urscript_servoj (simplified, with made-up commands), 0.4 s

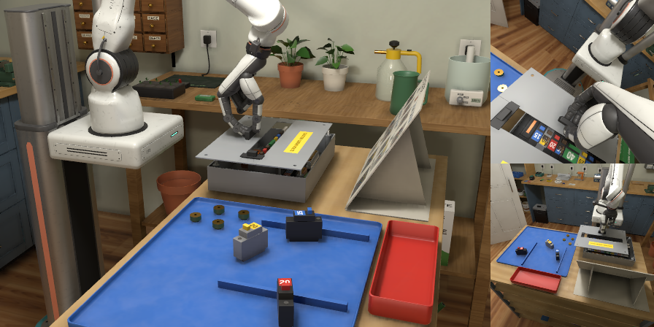R joints -2 9 115 -25 89 156, 471 -3 146, 32 0 -95, -95 0 -32, 10, tips 22 52 175, 33 83 176, 8 84 176, -14 61 80, -31 59 72. Torso joints 578. Base. Camera 951 -1350 599, -32 88 -36, 94 34 -2
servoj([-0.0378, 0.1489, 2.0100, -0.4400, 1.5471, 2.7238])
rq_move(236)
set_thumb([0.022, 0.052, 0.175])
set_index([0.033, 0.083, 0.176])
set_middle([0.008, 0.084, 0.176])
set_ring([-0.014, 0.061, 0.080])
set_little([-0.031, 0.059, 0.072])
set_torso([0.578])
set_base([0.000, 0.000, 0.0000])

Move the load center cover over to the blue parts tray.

servoj([-0.0426, 0.1314, 2.0232, -0.4310, 1.5287, 2.7351])
rq_move(255)
set_thumb([0.026, 0.088, 0.158])
set_index([0.030, 0.065, 0.170])
set_middle([0.008, 0.067, 0.168])
set_little([-0.030, 0.059, 0.072])
set_base([0.004, -0.102, -0.0016])
